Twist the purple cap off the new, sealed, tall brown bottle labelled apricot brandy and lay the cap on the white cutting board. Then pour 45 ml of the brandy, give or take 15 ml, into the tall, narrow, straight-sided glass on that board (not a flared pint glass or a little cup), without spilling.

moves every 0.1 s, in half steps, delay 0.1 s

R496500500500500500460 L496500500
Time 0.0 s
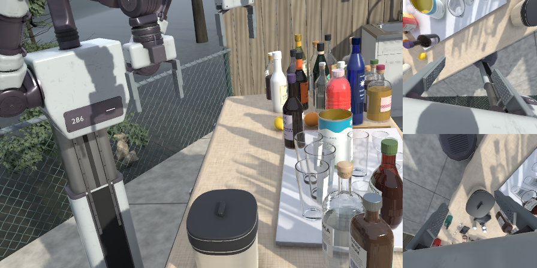C523 R468569466500600500581500558104e400483479 L522551536500600500419500442104e485484586

R496500500500508500460 L500506504498500498500
R496502500500518498460 L504516510494498496500e500508526
R496502502500538498460 L510534524490496492500e506524558
R496500504500560498462 L518550538484496488500e513546586
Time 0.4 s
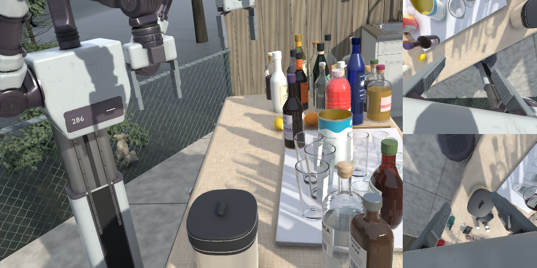C523 R468569465500600500588499547081e399483478 L524554538503600497419500441104e485486592

R498500504500582496500e502514470 L528568550478494484500e513566608
R500500502500594496500 L534580558476492482500e507584620
R498500498502602496500 L536584562474490478500e495592620
R498502498502606496500 L534586564476490476500e487604616
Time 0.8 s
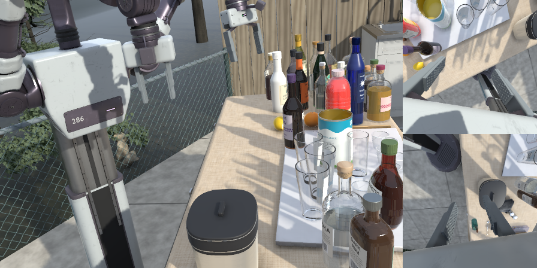C523 R469568466503600500599497484051e399485471 L531570550516597481423500437104e486502616

R496502500504608496500 L532584566476490476500e479616608
R496502502504608494500 L532584568478490474500e465620600
R498500502504606494500 L533584570480492474500e449612588
R498500500504606496500 L531584572480492474500
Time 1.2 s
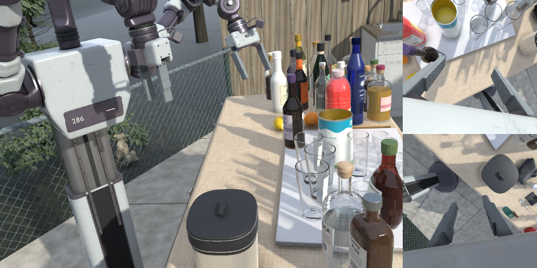C523 R469568466506600499559496419051e399488465 L539588563533588466427502432104e479526637

R498502500506606496500 L529582572480492474500
R496502500508606494500 L527582574478494472500
R496500500508604494500e502512480 L525582574478494472500
R496500500508606494500 L523584574478496472500
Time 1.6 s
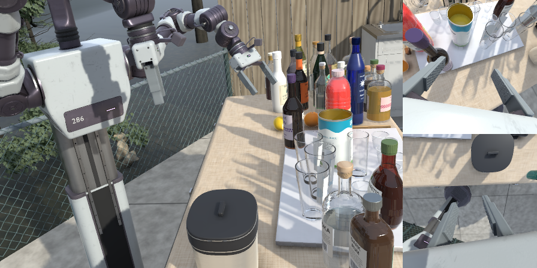C523 R469568466509600499486500401051e399492460 L546605577550573454430504429104e462550649

R498502500508602494500 L523582572478498474500
R498502500510598494500e504512486 L522580568476500476500e430606503
R498502500510594494500e498502496 L520576562474502476500e456552500
R498500500512600494500e498500498 L520580566472504474500e478534498
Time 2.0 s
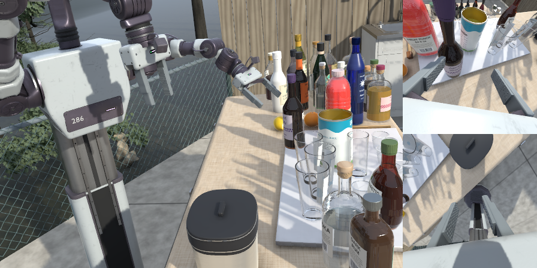C523 R470568466512599498425507434051e399494457 L551621589561554442430503428104e449570650

R498500500512604494500e498500496 L517580570472506474500e498550492
R498502500514606494500e498502494 L514574562472508476500e514566488
R498502502514606494500 L510562548476508480500e522566484
R498500500514604492500e496502494 L504544532484506488500e520554484
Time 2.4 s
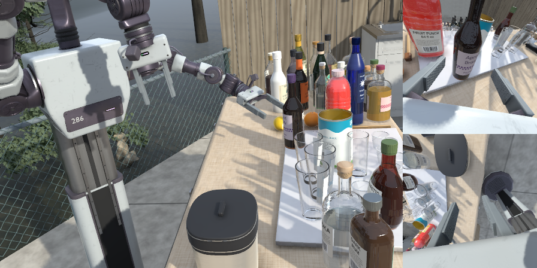C523 R470569466514599497401514504051e398494455 L555636601564531430426501432104e450581648

R496500498516606492500 L500526520490504492500
R496500498516606492500e494500496 L498510510
R496502500518606492500
R498500502518604492500e496500498
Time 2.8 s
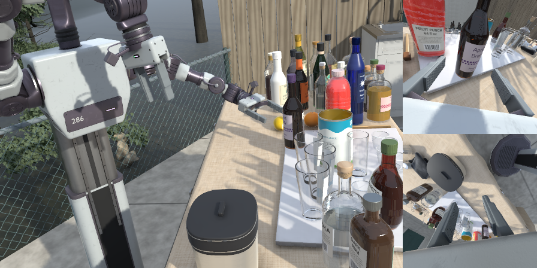C523 R470568465517598497433515572051e397495453 L555639603564526428425500434104e452586646

R498500502518600492500e496498500
R498500500516590494500
R496500500514574494500e502506494
R498502500510550496500e498498500
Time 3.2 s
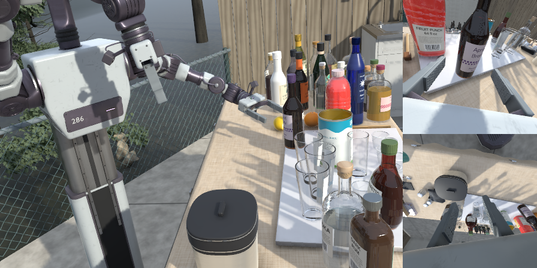C523 R470568465520598496491506599051e396495452 L555639603564526428425500434104e452586647

R496500500506530496500
R496500502502514498500e498494506
hold
hold
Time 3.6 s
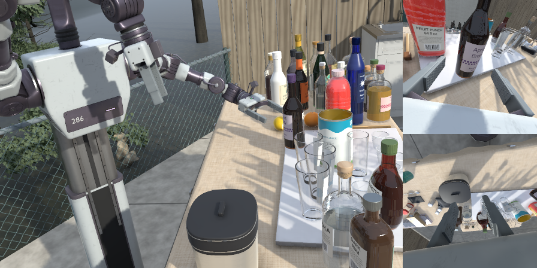C523 R470568465521598496505503600051e395494452 L555639603564526428425500434104e452586647

hold
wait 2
R494502500 L496500500
R492502502 L494500500
hold
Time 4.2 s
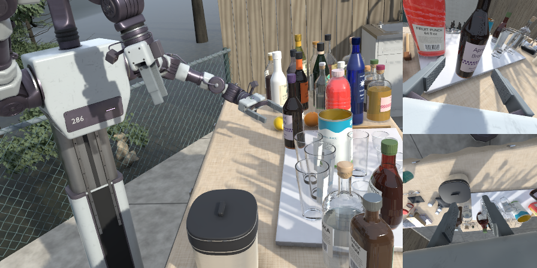C523 R470568465521598496505504600051e395494452 L555639603564526428425500434104e451586647

L496500502
hold
hold
L504502494
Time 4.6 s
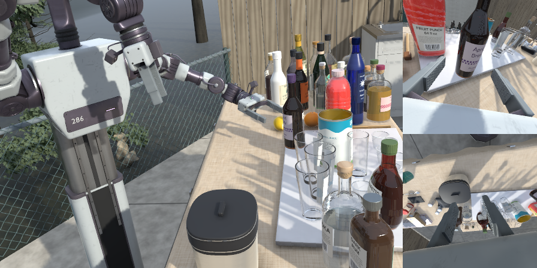C523 R470568465521598496505503600051e395494452 L555639603564526428425500434104e451586647

L512502486
L522504476
L532508464
L542510454
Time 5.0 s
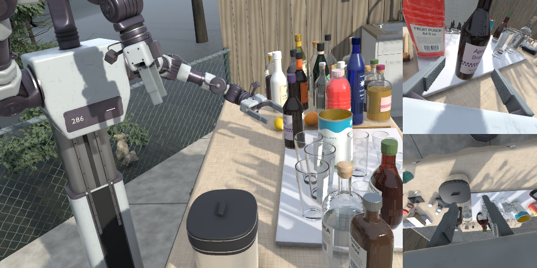C523 R470568465521598496505504600051e395494452 L559640600564526428425500434104e456588645

L546510448
L544508450
L540508452
L530506462
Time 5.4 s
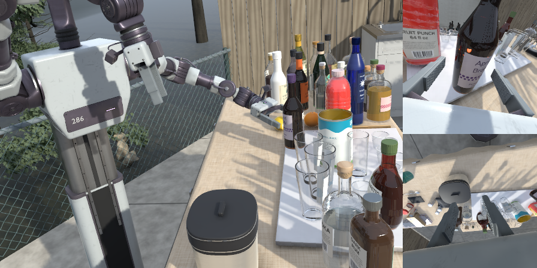C523 R470568465521598496505504600051e395494452 L569642589564526428425500434104e465592642

L522502470
L514500482
L506500490
L500500496
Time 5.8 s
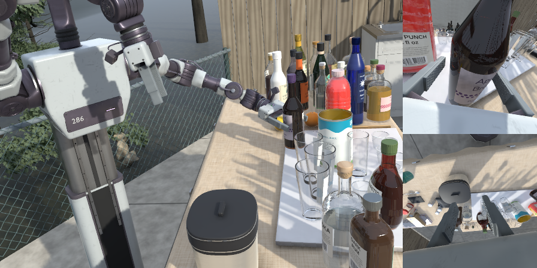C523 R470568465521598496505504600051e395494452 L574642584564526428425500434104e469594640

L498500498
hold
hold
hold
L496500502500500500460
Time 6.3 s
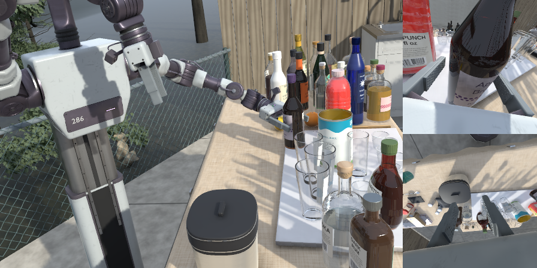C523 R470568465521598496505504600051e395494452 L574642583564526428425500434104e469594640

L496500502500500500460
L498500500500500500460
L498500500500500500460
L498498500500500500460
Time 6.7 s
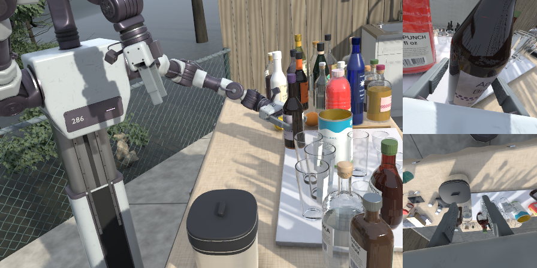C523 R470568465521598496505503600051e395494452 L574642583564526428425500434080e469594640

L496498500500500500460
L498498502500500500490
L498498502500500498490
L496498500500500498490
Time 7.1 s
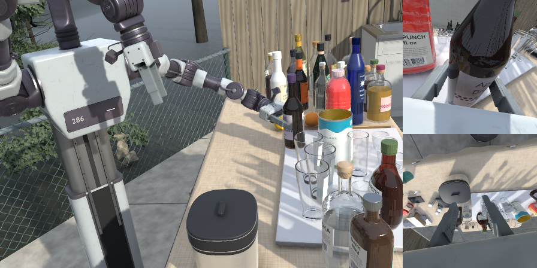C523 R470568465520598496505503600051e395494452 L574642583564526428425500434074e469594640

L496498500
hold
hold
hold
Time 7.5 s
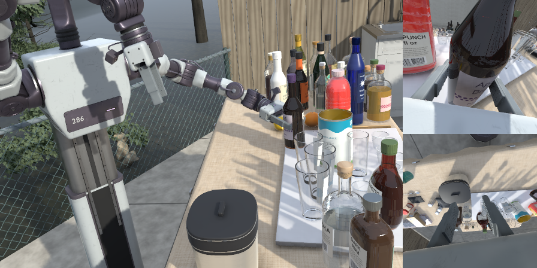C523 R470568465520598496505504600051e395494452 L574642583564526428425500434074e469594640

hold
hold
hold
hold
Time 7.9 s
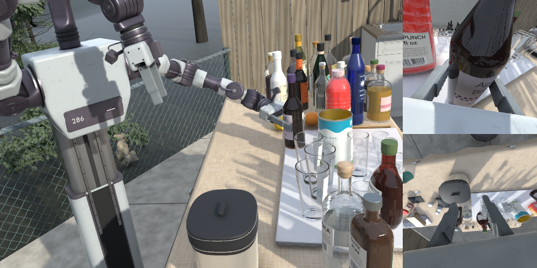C523 R470568465520598496505504600051e395494452 L574642583564526428425500434074e469594640

L496494500
L496488500
L496478500
L496468500498500498500
L496466500
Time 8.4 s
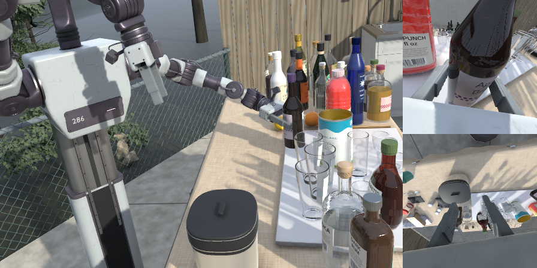C523 R470568466520598496505504600051e395494452 L574640583564527428425500434074e468592641

L496466500
L496472500
L496480500
hold
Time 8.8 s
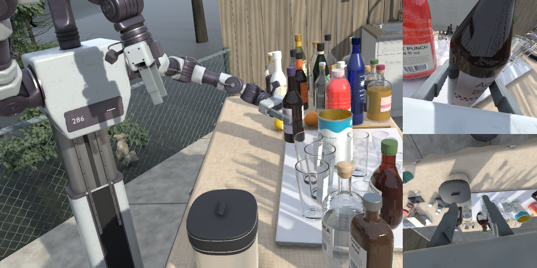C523 R470568465520598496505504600051e395494452 L574635583564526428425500434074e468590642

hold
hold
L488494510
L476492520
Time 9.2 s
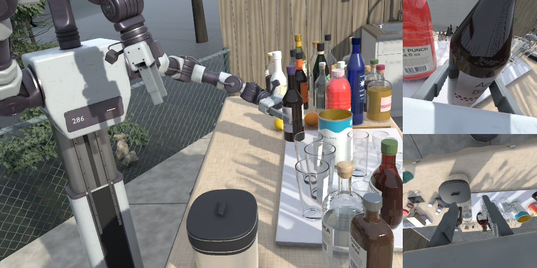C523 R470568465520598496505504600051e395494452 L574635583564526428425500434074e467590642

L460490522500504498500
L448490512500510498500
L436490488500516498500
L428492459500524496500
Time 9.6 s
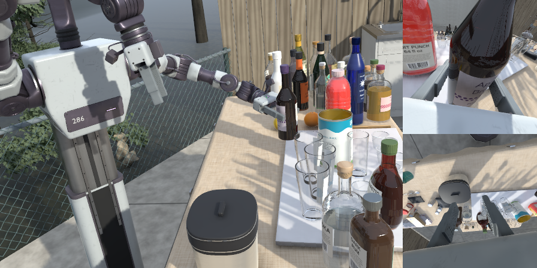C523 R470568466520598496505504600051e395494452 L566634587561526425422501437074e461586645

L425492427502532494500
L427494405502536494500
L427494395502538496500
L425496395502540496500
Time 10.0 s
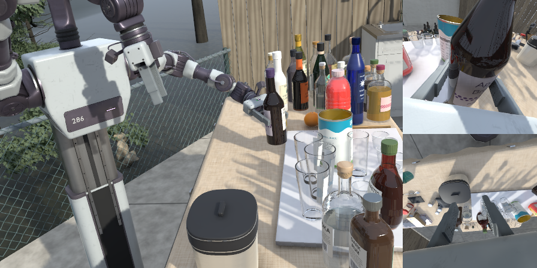C523 R470568465520598496505504600051e395494452 L552633571544526414410504456074e463583646

L423496397502540496500
L425494399502538496500
R494500500 L425494399502538496500
L425496401502540494500
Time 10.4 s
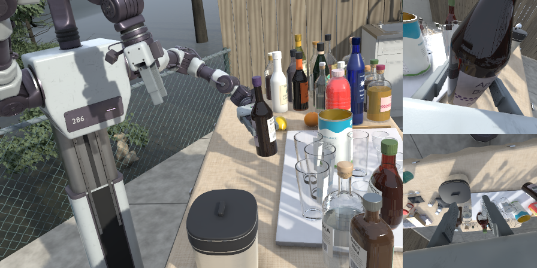C523 R470568465520598496505504600051e395494452 L537633549519527406402508483074e473580643

L425496401502540494500
L425496401502538496500
L425496401502538496500
L427496405504538494500
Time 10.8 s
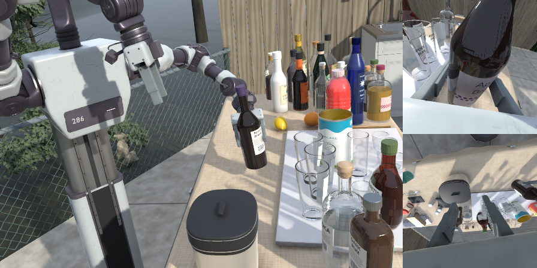C523 R470568465520598495505504600051e395494452 L522633529493529404401511510074e488578636

L435494416504536494500e613450427
L441494424502532496500e619432411
R496502504 L439498424502532498500e613438397
R496506510 L433498416502534496500
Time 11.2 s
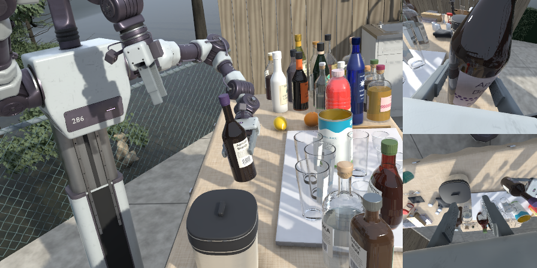C523 R470568465520598495505504600051e395494452 L509633511471531410407513535074e511567619

R498508518 L427496409502538494500e585474375
R500514526 L427496407504538494500e567492378
R500518536e512504506 L429496409504538496500e555510380
R502522540e524506508 L429496411502538496500e543518382
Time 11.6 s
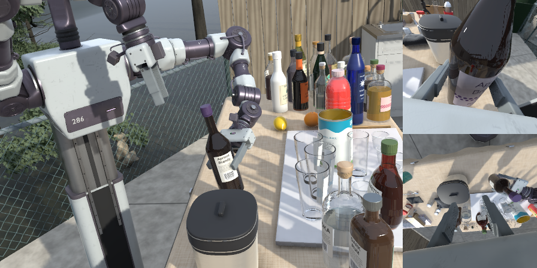C523 R471571469520598496505504600051e397495453 L494633492449535422421515559074e526565594

R502526538e526508506 L433494416502536496500e533516380
R500526530 L443496424502530496500
R498520520 L454494438500524496500
R496514510 L466496458500518496500
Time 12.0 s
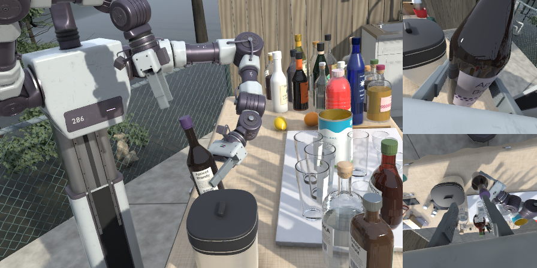C523 R472576476520598495505504600051e401496454 L481633475432538437438515577074e532567571

R496510506 L480496476500510496500
hold
hold
L498496502
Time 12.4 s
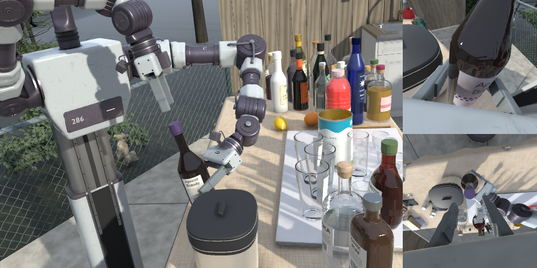C523 R472577477521598496505503600051e402497454 L478633470429539442443516581074e532567566

R494500500 L498496500500500502500
hold
hold
hold
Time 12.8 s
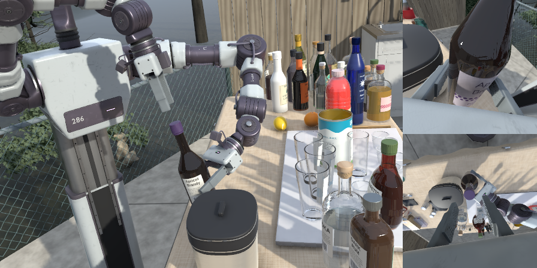C523 R472577477521598496505503600051e401497454 L478633470428539442443515581074e532567566

hold
L496498504
R496500504 L496498504
hold
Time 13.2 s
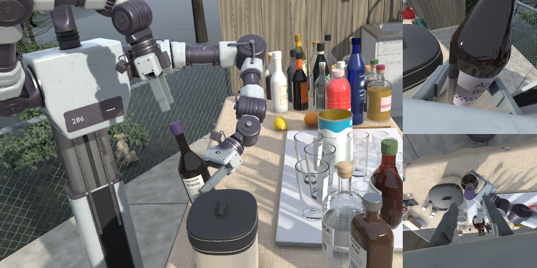C523 R472577477520598496505503600051e402497454 L478633471428539442443515581074e532567566

hold
hold
R496506500500500500494
R498514500
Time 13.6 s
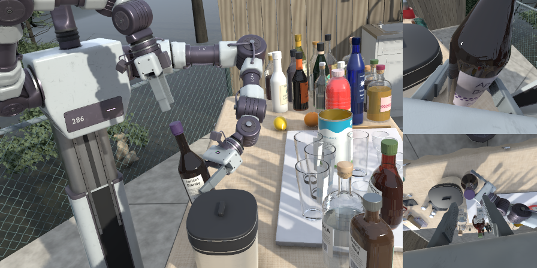C523 R472577477520598496505503600051e402497454 L478633471428539442443515581074e532567566

R500524500
R504532500
R506538498
R506540498
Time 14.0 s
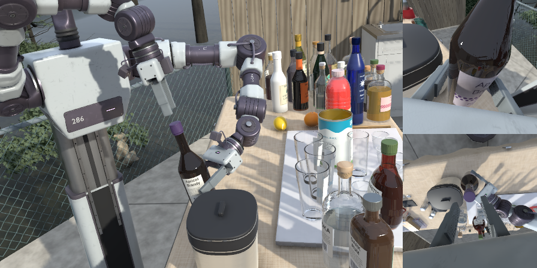C523 R473582477520598496505503600045e405500452 L478633471428539442443515581074e532567566

R504536500
R500530502
R500520502
R498512500
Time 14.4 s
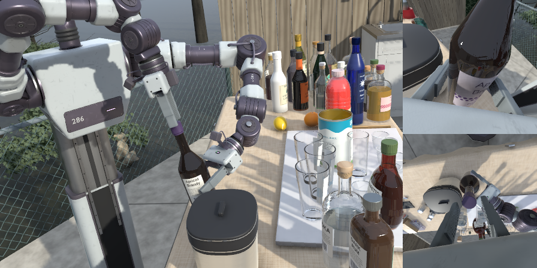C523 R475590476520598496505503600045e408504451 L478633471428539442443515581074e532567566

hold
R496502500
hold
hold
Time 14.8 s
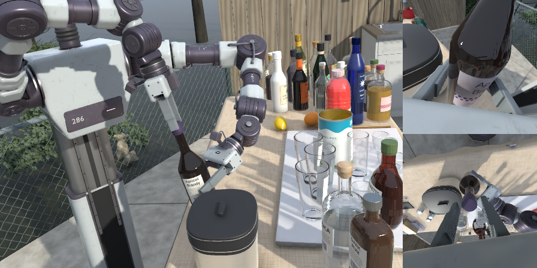C523 R475591476520598496505503600045e408505451 L478633471428539442443515581074e532567566

R496500502500500500460
R496500502500500500460
R494500502500500500460
R494500502500500500460
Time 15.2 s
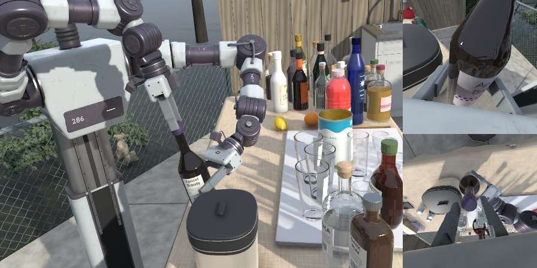C523 R475591476520598496505503600036e408505451 L478633471428539442443515581074e532567566

hold
hold
hold
hold
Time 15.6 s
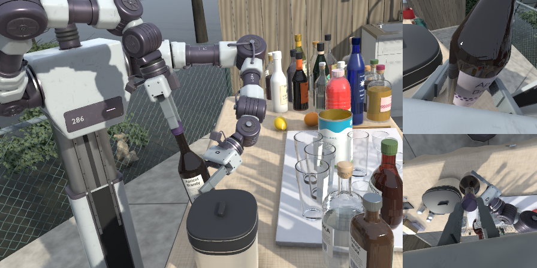C523 R475591476520598496505503600029e408505451 L478633471428539442443515581074e532567566

hold
hold
R496500502492456502500e496490508
R496500502482410504500
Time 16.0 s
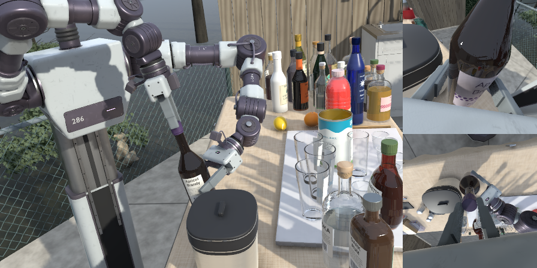C523 R475591476520598496502504600029e408504452 L478633471428539442443515581074e532567567

R496500502478388504500
R494500502478386504500e494482516
R496500500476386504500
R496500500476386504500 L496496500498502500500
